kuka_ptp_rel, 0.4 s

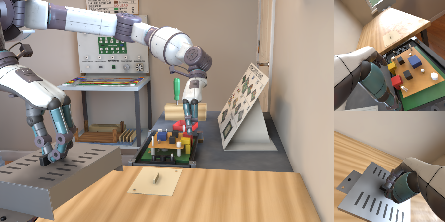R joints 78 97 -68 119 55 -52 57, 581 -578 203, 7 -1 -100, 94 -34 7, 4, tips 21 48 153, 33 71 154, 9 72 153. L joints 99 35 -97 77 118 -52 -60, 776 75 61, 0 -2 -100, -5 100 -2, 81, tips 21 11 152, 21 -127 153, 8 -54 93. Torso joints 503. Base. Camera 910 -1203 448, -16 95 -25, 99 16 -2

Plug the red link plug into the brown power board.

R: GRIP(0.0)
R: SET_index({index_x 0.5, index_y 1.2, index_z 1.0})
L: PTP_REL {A1 0.31, A2 0.11, A3 0.05, A4 0.32, A5 -0.06, A6 -0.15, A7 0.37}
L: GRIP(84.7)
L: SET_index({index_x 0.1, index_y 4.6, index_z 1.1})
